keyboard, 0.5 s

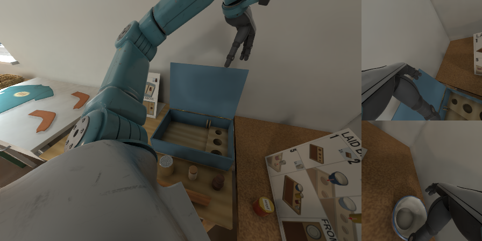R 673 472 -47, 0 100 0, 86 0 50, 96, tips 15 -30 112, 21 123 113, 4 124 114. L 191 118 443, 0 100 0, -74 0 -67, 96, tips 15 12 123, 21 -106 124, 4 -106 125. Base. Head 63 42. Camera 559, 0 67 75, 100 0 0

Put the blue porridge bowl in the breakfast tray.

R> f29 w1 thumb 0 6 3 index 0 -7 5 middle 0 -9 6
